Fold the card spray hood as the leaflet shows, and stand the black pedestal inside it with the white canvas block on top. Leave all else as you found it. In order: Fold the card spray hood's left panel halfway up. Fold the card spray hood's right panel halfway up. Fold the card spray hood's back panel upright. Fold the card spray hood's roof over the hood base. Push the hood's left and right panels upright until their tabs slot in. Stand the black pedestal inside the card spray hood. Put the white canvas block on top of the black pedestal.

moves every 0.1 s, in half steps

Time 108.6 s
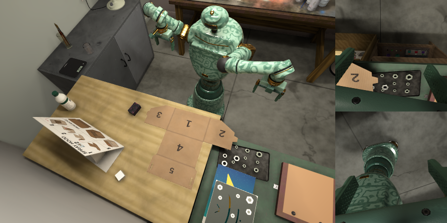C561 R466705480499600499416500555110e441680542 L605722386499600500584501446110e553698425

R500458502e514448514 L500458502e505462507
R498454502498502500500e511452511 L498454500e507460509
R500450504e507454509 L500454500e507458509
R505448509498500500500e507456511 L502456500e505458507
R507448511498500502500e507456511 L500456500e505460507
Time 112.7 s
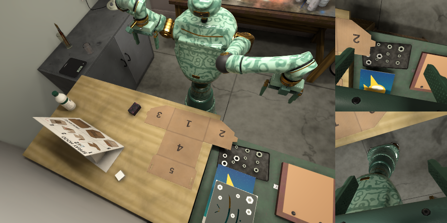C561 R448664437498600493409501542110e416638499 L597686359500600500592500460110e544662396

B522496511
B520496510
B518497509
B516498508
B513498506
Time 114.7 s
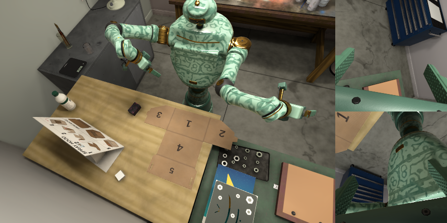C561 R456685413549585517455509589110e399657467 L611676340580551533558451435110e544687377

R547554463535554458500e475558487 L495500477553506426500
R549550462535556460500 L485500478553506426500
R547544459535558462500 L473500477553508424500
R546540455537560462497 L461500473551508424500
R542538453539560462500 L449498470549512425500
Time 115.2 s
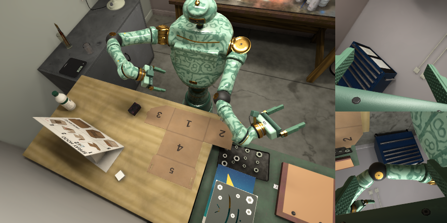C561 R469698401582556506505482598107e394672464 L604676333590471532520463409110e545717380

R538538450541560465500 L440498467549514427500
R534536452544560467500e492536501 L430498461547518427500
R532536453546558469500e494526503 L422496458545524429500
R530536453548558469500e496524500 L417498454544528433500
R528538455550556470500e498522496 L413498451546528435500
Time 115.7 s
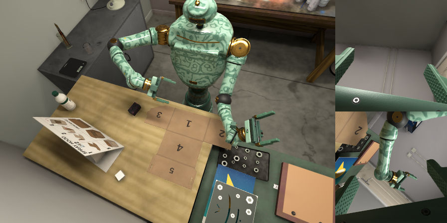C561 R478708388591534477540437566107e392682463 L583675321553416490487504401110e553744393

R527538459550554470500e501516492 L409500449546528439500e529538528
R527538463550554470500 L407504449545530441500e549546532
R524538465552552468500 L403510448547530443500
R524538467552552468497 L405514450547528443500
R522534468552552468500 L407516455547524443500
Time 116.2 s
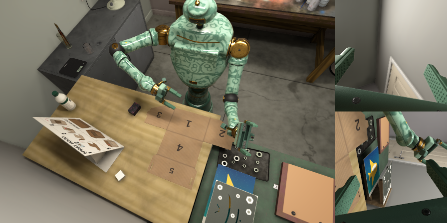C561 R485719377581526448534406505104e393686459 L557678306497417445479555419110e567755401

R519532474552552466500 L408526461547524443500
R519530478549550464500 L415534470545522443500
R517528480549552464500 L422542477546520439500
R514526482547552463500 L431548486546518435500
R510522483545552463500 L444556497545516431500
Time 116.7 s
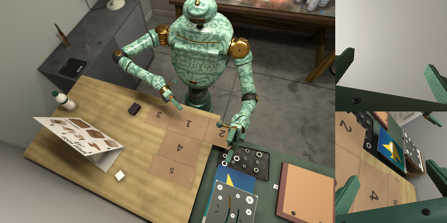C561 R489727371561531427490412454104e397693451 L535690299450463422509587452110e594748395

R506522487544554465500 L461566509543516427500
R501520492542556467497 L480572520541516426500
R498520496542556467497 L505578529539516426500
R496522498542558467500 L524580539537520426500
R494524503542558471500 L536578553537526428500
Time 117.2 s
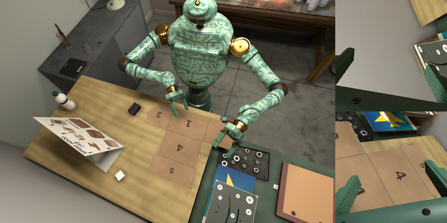C561 R489733369532549419437447443101e404701442 L534713306437532429563575478110e621716388

R493524507544558473500e537498458 L547574564538530432500
R494524513546558473500e537484458 L556570573540534438500
R498522518545558475500e539476458 L561566582541538442500
R501522522547558477500e547472457 L566562588544542449500
R505520527547558477500e547464461 L567558593548542455500
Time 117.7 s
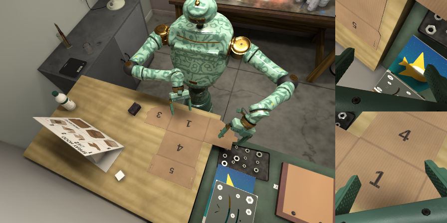C561 R489739374507577436405486473101e415698431 L550732327452583471587541475110e628704390

R507516529543556481500 L564554588547538461500
R507512527538552486500 L557548577544534467500
R505508523529542489500 L545540560536524472500
R504504517521530492500 L531530540525516479500
R503502510512516497500 L515514522513508490500
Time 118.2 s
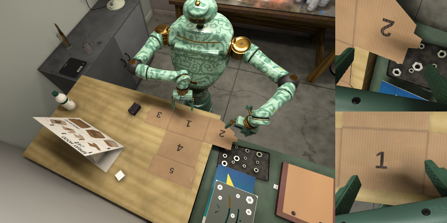C561 R490742379496591459400500508101e424689425 L563744342472596507590528466110e627702390

hold
hold
hold
hold
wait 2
L498498502500500498500
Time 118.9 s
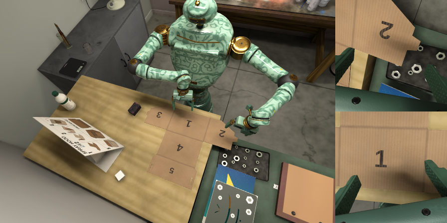C561 R491742379496592461401500510101e425688424 L563744343474596509590528466110e627702389

hold
hold
hold
R502542500 L500540500
R502586498 L500582500
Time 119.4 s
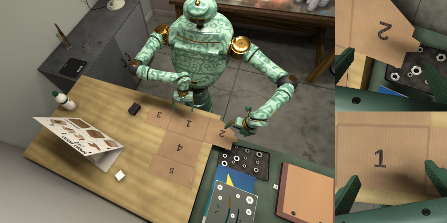C561 R491749379495592461401499510101e425691424 L563750343475596510590527466110e627703389

R502604496 L500596498
R502598496 L500590498
R502590500e507572507 L500580500
R502580502 L500568502
R502562502 L500552500500500500500
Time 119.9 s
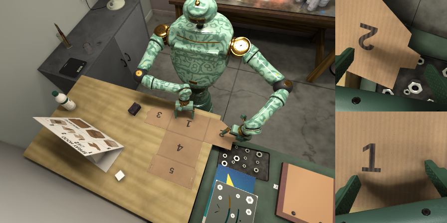C561 R491771378495592461401499510101e427710425 L563771343474596510590527466110e625711390

R500542502 L500536500
R500524502 L500520502
R498522502500500500500 L500510500
L500506498
hold
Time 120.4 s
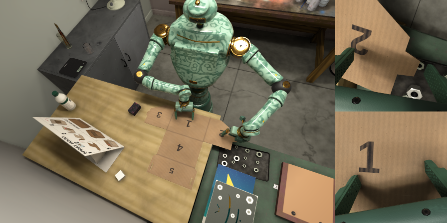C561 R491775378497591459401501510101e426713426 L563777343474596510590528466110e625714390

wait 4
L500500496
hold
L500500496
hold
hold
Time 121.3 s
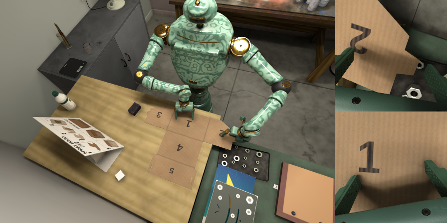C561 R491775378497591459401501510101e426713426 L563777343474596510590528466110e624714390

L483502506
R500520502 L469502510500502500500
L475490507502502504500
L490476503499500506500
L492468501489496511500
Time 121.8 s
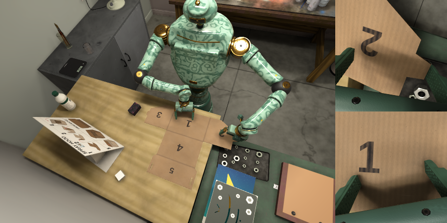C561 R491775378497591459401501510101e426713426 L559774344472596508589529465110e624714390

L490468501478490517500
L490464501471488521500
L488460501471488521500
L481450504473488521500
L477438505477488521500
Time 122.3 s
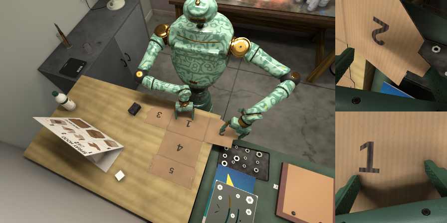C561 R491775378497591459401501510101e426713426 L557762344457588480587535465110e635708399

L469430510488492519500
L462424516500496518500
L451426520506498517500
L443428523510502515500
L437432525512504514500
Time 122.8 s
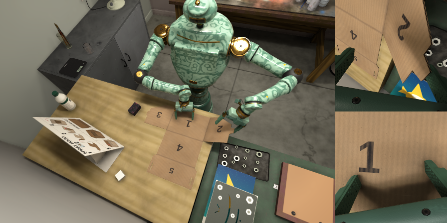C561 R491775378497591459401501510101e426713426 L547742349447582479583545468110e637704400

L434436526514504514500
L428446528514504514500
L424454527513506512500
L420460529513506512500
L420468529512506514500
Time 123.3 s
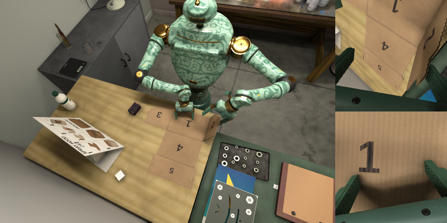C561 R491775378497591459401501510101e426713426 L527729357438578491576557471110e626705389

L422478527512506514500
L424486525513506512500
L426492525509504511500
L433496524505500511500
L462494514498500496500
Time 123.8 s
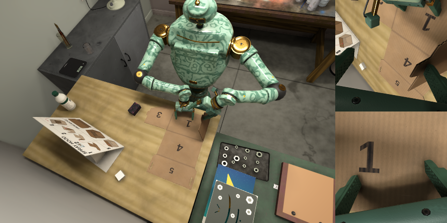C561 R491775378497591459401501510101e427713426 L508726364431573499570566473110e613709381

L494490501492500481500
L509486495489500473500
L511486495489500471500
L511486493487500470500
R500516502 L513486495487500470500
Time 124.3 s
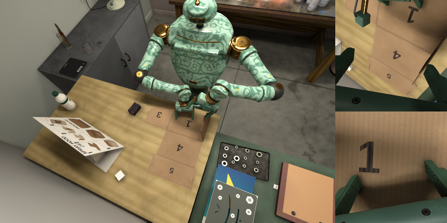C561 R491775378497591459401501510101e427713426 L510722363452587490584542467110e605699375

R500502502 L517484508485500472500
R494484503 L520486520483502476500
R464464512506502501500 L513510526482506480500
R431452522508504499500 L503542525484510482495
R410464526513508495500 L492572519486512484500
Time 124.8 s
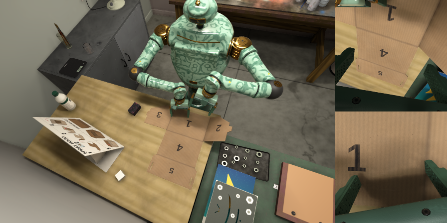C561 R482768382497593464401501512101e420708429 L513727368470593478589519458105e600691373

R400480524517512492504 L486592514485514488493
R397492522521512492500 L486600514487516490500e480564498
R397496522523514491505 L488600515487516490500e476568501
R397496522523516491500 L488596515487514490500e477562503
R398498524523516491500 L488594513487512490500e479562508
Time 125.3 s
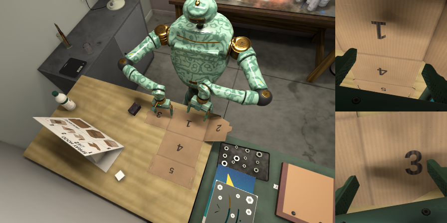C561 R453766387502599483404506526107e402703445 L509753372475592471583505444103e594707373

R401502522523514491500 L491592511491510493500
R409508517521512492503 L495588507495506495497
R432524514515510494500 L500580502
R454536511510508497500 L502570500
R477542507 L502556500
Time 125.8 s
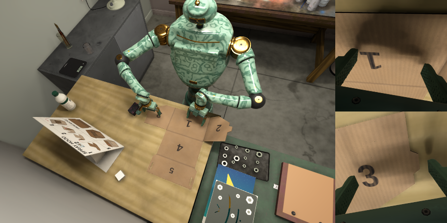C561 R435771391507600497407508536110e396704454 L508773373477592468581500441100e592721377

R492538503502500500500 L500540500
R500528502 L500524502
R500516498 L500524502
hold
hold
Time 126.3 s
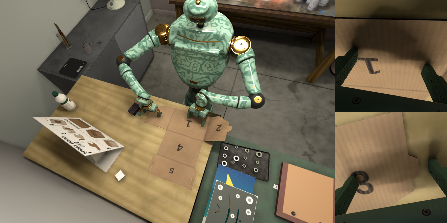C561 R434776391505600498407506536110e396706454 L508776373476591467581500441100e592724378

hold
R511506491 L500520502
R520504486 L500518502
R526502483 L500516502
R524500487
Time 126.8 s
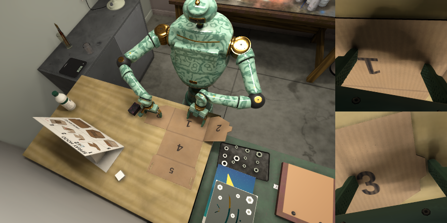C561 R437776390505600498407505536110e398706452 L508776373476591467581500441100e592724378

R515494492
R509486495495498495500
R509476495484500502500
R509470493471502509500
R513462493465502510500
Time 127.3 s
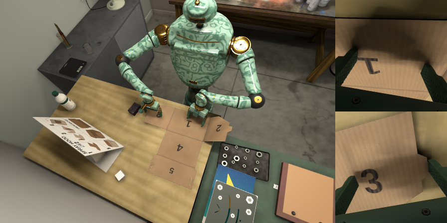C561 R437772389500599484407505536110e396705454 L508776373476591467581500441100e592724378

R515454492465502510500
R521446490463502504500
R525438489464502496500
R532430486472502483500 L500516502
R540424483479502471500
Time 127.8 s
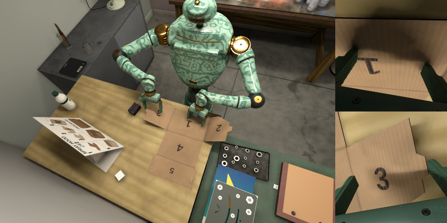C561 R441755388499590457408517536110e391701463 L508776373476591467581500441100e592724378

R551424478484500466500
R561430475488496462500
R572440470493494461500
R580450467495494461500
R593464463498494468500
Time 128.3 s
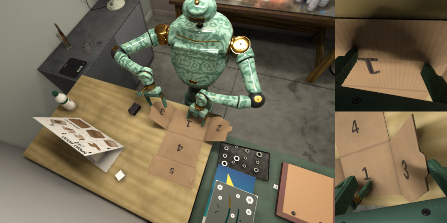C561 R455737383523585453415541533110e391696462 L508776373476591467581500442100e592724378

R588472458500496480500
R578468467503496488500
R576474471505494493500
R574482471505494495500
R572490470505496495500
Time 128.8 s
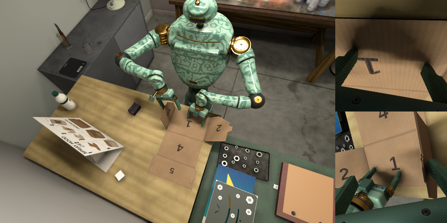C561 R476731375532585458417546532110e402693444 L508776373476591467581500442100e592724378

R572496470504498498500
R564498473504500502500
R519474490503500510500
R475448507504500517500
R471460511505500513500
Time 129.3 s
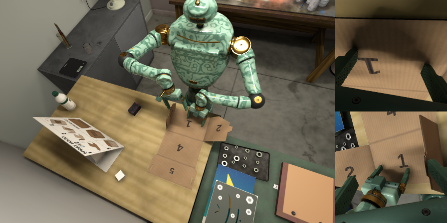C561 R483723372525589462414538533110e411685435 L508776373476591467581500442100e592724378

hold
R498500498
hold
hold
hold
R498502498
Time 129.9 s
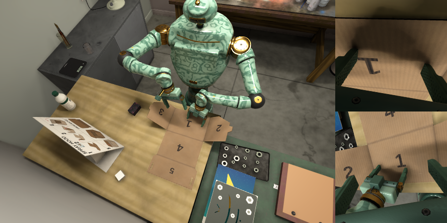C561 R482723372524590463413537533110e411683435 L508776373476591467581500442100e592724378

R496502498
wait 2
R500500498
hold
R494500499 L500506502
R483500504 L500490502
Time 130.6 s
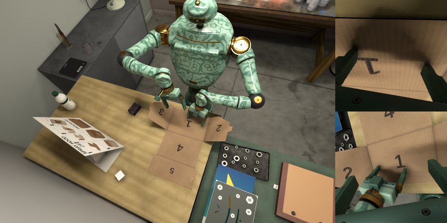C561 R482723372524590463413537533110e410683435 L508776373477592467581500442100e592724378

R475500509 L509472491502500500500
R474500513 L528454471500494504500
R474500513 L528458451499484506506
R475500511 L510472433499476508500
R473500509 L489486420499472508504
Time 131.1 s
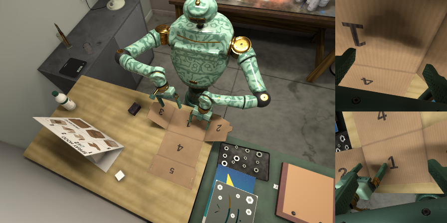C561 R474723375524590463413537533110e405684440 L512768361477591465588504453110e597718377

R473500511 L474490412497474510500
R499494512501500506500 L471494408493482509500
R543484509502498518500 L469498402489488507500
R568498506501496528500 L472500396487494507500
R562530503499492528500 L472500394487498507500
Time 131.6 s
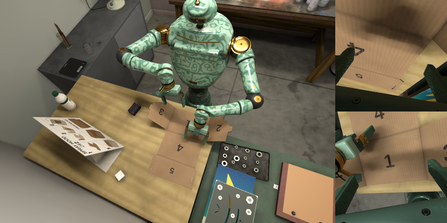C561 R481723377512592464408524532110e411678436 L504767334476586455593507464110e588719375

R544566503499488524495 L468502395485500506500
R528592505498484520500 L464502397485500506500
R522602505496480520495 L469510410485500504500e448500496
R524606503496480520500 L475520426487500505500
R524604501496484518500 L484530450492500503500
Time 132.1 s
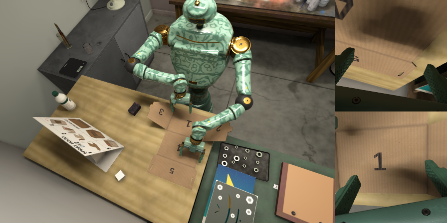C561 R489750378499593462401506516102e422687426 L496771309473580446593507464110e575720374

R520600502496486514500 L493534475
R512594503497490508500 L497530494
R503588504498496504500 L498520502498500502500
R502576502500500502497 L498508502
R502560500500500500497
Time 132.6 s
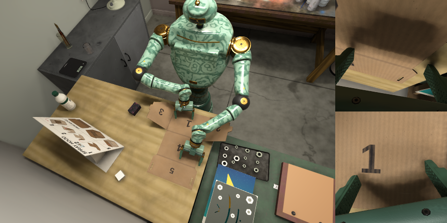C561 R491772378496592461401500511101e428703423 L496776307473578444593507464110e571722375

R500542500
R500522500
R498518502
hold
hold
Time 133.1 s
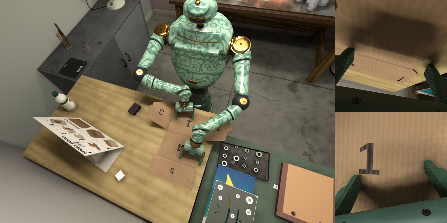C561 R491775378497591459401501510098e427706424 L496776307473578444593506464110e571722376

R498524502 L485504506
R498526502 L474500513
R498528502 L470500513
L481498504
L481490506
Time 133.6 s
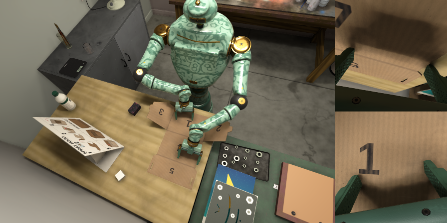C561 R491775378497591459401501511098e427706424 L493776309474579444593506465110e568722376

L483478508503504506500
L486452514507508513500
L491428521508512517500
L496414534508516519500e560468489
L503414543506520519500
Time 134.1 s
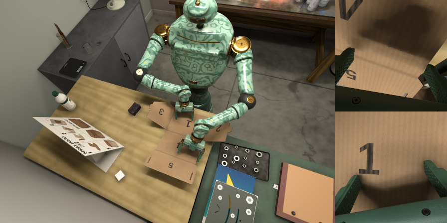C561 R491775378496591459401501511098e427706424 L494759313461577450589517457110e577718374

L508454521508516521500
L511504489511508525500
L510544469515496528500
L508560463517486530500
L504554470517482528500
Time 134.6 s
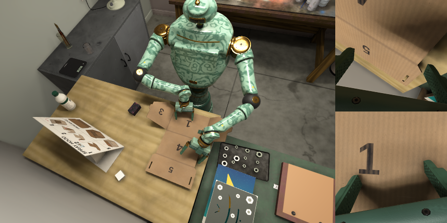C561 R491775378496591459401501511098e427706424 L497765309444571458582542462110e585721376

L500538480515482526500
L486516496513490526500
L475498507509500525500
L480486512501512524500
L490478519495522526500
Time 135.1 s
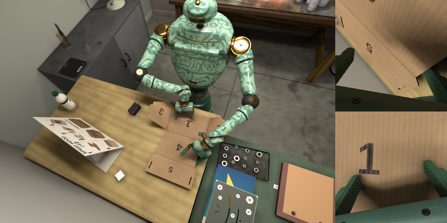C561 R491775378496591459401501512098e427706424 L495766309429559462570562466110e585727378

L495466524495530522500
L497458528498536518500
L498452530498538516500
L500452532496538514500
L500454534495540511500
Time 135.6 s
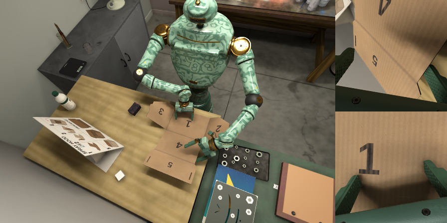C561 R491775378496591459401501512098e427706424 L498755315414549484549567445110e591728380

L502458536493542509500
L502460536491540507500
L504462537489540507500
L506462537487540507500
R502526502 L508462537485538506500
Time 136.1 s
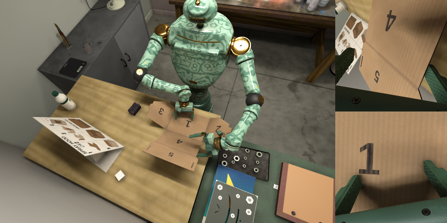C561 R491775378496591459401501513098e427706424 L502745324411546509524562426110e591725378

R502520502 L510464537481536506500
R502516502 L514468536477534503495
R502514502 L516468532477534503500
L519464530475532503486
L521462525475530507500
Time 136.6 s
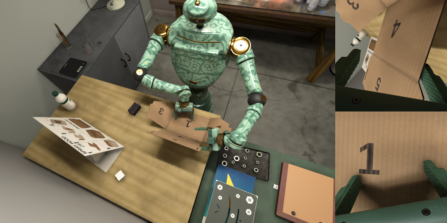C561 R491775378496591460401501513098e428706424 L507737332415547525499546411093e593723378

R502514502502494502503 L524458517475530511482
L529454512474526513500
L531450508474524517479e518482498
L533450510472524517500
L533448514472522515473
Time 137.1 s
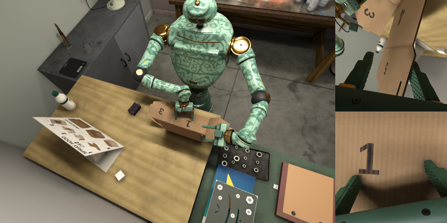C561 R491775378496591459401501512100e427706424 L515725335416543534473521406041e596719377

L530444520472518515500
L526446521472514513500
L516466514483508508500
hold
hold
L500502500500500500500
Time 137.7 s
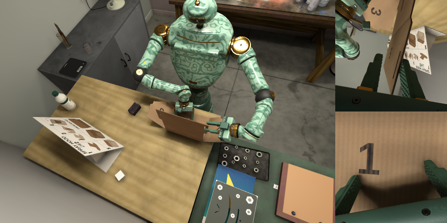C561 R491775378496591459401501512100e427706424 L520715339416542534464504407028e601717378

hold
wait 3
L500502498
hold
hold
L495504491500502500483
